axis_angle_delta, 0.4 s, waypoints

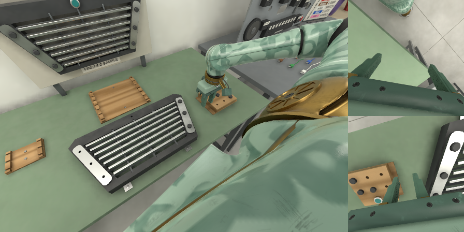R 319 -449 88, 1 0 -100, 17 98 0, 32. L 313 328 131, 1 0 -100, -33 94 0, 110. Base. Head -44 53. Camera 110 -51 545, 44 -42 -80, -69 -72 0

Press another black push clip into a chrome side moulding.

right position: 1.6 -11.7 -1.0; rotation: -0.96 0.29 -0.01 1.0
left position: 0.0 0.0 0.0; gripper: 11.0
base: 0.0 0.0 0.0
head: 0.1 0.0
